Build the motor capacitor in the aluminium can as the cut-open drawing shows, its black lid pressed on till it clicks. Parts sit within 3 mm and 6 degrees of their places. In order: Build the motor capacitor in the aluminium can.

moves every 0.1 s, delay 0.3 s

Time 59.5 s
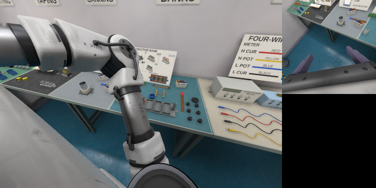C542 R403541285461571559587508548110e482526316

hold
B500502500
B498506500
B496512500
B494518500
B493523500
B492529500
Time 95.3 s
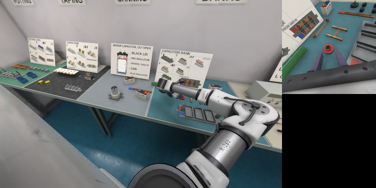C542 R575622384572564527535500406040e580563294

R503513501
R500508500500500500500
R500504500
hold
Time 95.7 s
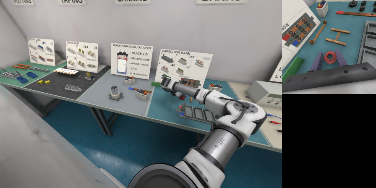C542 R583627387574564521528500404040e579567297

hold
hold
hold
R499500500500500500472
hold
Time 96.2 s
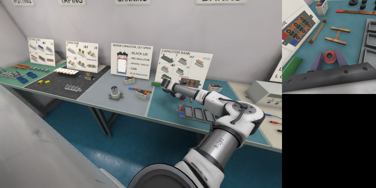C542 R583628387573564521528500404040e579568298

hold
hold
hold
hold
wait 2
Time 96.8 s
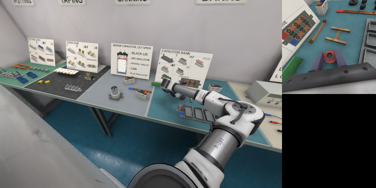C542 R582628387573564521528500404029e579568298

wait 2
R500494500
R499486500
R489476500500498500500
R477470500500496500500
R465466501500492500500
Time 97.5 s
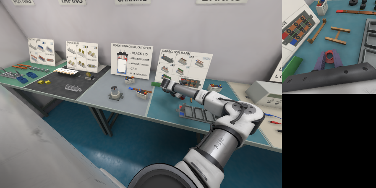C542 R582628387573564521528500404024e579568298

R458465501500488500500
R454467501500484500500
R452471501500482500500
R451477501500481500500e496483498
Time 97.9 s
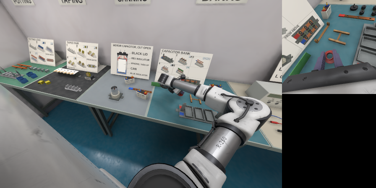C542 R574617388572564526534500406024e578562297

R451483501500481500500e495485500
R451488501499480500500
R452492501499480500500
R453495501500480501500
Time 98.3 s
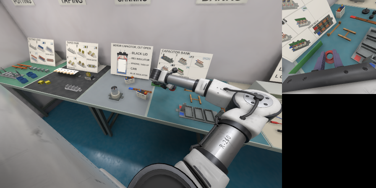C542 R553604388562564545558500419024e575553297

R454498501500481501500
R453500500500481500500
R453501500500481500500
R452500500500480500500
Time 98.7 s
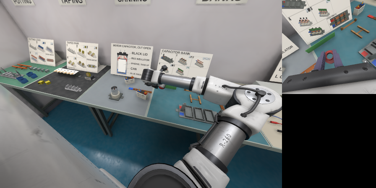C542 R536601389550564558576500435024e574551298

R451500501500480500500
R448500501500480500500
R446501501500481501500
R443500500500481501500e484501517
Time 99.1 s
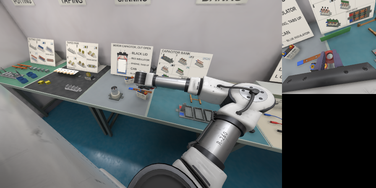C542 R516601389532564569591500458024e572552301

R442500500500482500500e481499519
R444500500500484500500
R450500500500488500500
R461500500500493500500
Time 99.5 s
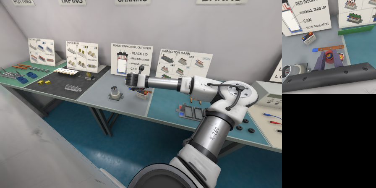C542 R494601390512564576599500484024e567553307

R472500500500497500500
R483501499
R491501500
R497500500
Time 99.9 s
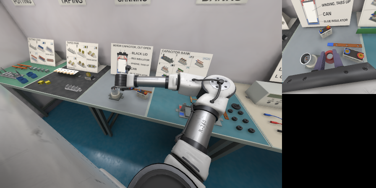C542 R474600390499564577600500501024e558554315

R499500500
hold
hold
hold
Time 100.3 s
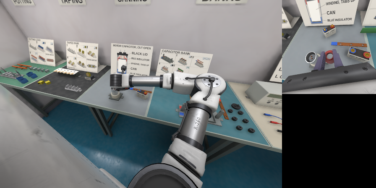C542 R469601391499564577600500502024e555554318

R492500502497500500500
R484501505494500500500
R475501509489500500500
R471502511486500499500
R469502510483500499500
R470502510483500499500
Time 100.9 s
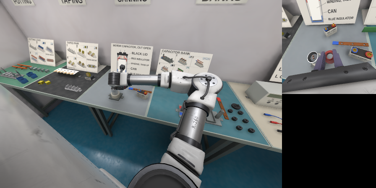C542 R465601392499568573600500502024e549554322

R472504509485500500500
R475506508488500500500
R484508505493500500500
R494508502497500500500
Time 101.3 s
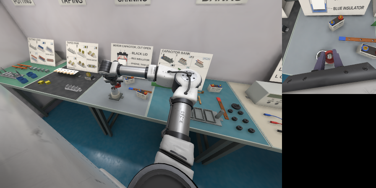C542 R455602396499582557600500502024e538554328

R500507501
R500505501
R500504500501500500500
R500503500502500500500
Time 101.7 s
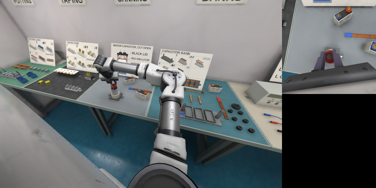C542 R448605398499588547600500502024e529557332

R500502500505500500500
R500502499509500500500
R500501498512500501500
R500500498514500501500
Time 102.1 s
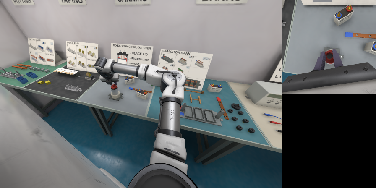C542 R448607398499587549600500502024e529558332

R500500498515500501500
R500501498516500500500
R501502498514500500500
R500503497511500500500
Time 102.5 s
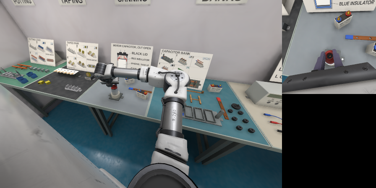C542 R447607398499578563600500502024e533557330

R500505498506500501500e502499499
R500505499
R500503500501500500500
hold
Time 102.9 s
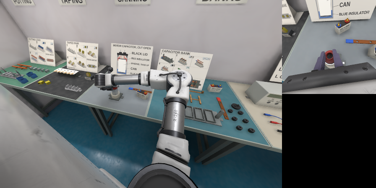C542 R448608397499566575600500502024e534557330

R500501500
hold
R500500500500500500511
hold
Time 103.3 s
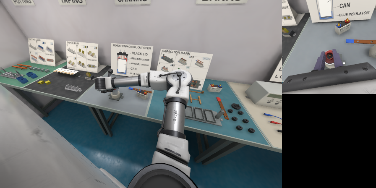C542 R448609396499564577600500502024e534556330

hold
hold
hold
hold
R500493500500500500533
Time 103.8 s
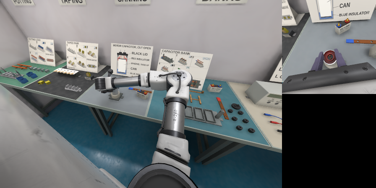C542 R448609396499564577600500502035e534556330

R504488500
R519488498
R537494495499501500500
R551497494499502500500
R557499493500503500500
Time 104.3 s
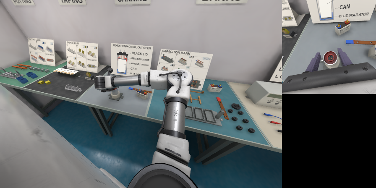C542 R449606396499564577600500502068e537555328

R559500493500504500500e546495470
R559501492500504500500e544495467
R559501493500504500500
R559501493500505500500
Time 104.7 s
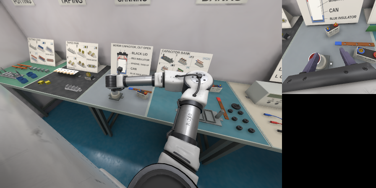C542 R469605393501564577600500499068e555553318

R559500493499505500500
R559500492499505500500e533498460
R559500492500505500500e530498458
R559501493500506499500e528499458
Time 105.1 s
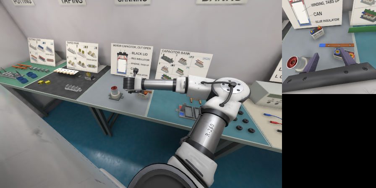C542 R490605390505564577600500494068e567553307

R559501493500506499500e524502459
R559500493500506500500e521502459
R559500492500506500500e519502458
R559500492500506500500e516502459
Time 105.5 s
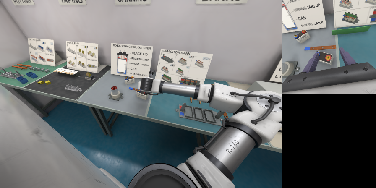C542 R514605387510564576599500487068e579552290

R560501493500506500500e513502461
R560500493500506500500
R560500492500506500500
R559500492500506500500
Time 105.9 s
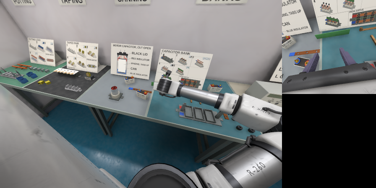C542 R538605383516564575598500478068e587553273

R559500493499506500500e504501472
R559500493499506500500e502499475
R559500492500507500500e502500476
R559500492501507500500e502503478
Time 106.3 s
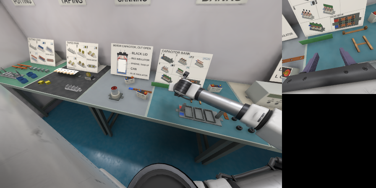C542 R562605380523564573596500470068e591555259

R559500492500506500500e501502483
R559500492500506499500e501503485
R559500493500506499500e501503489
R559500492500506500500e501504491
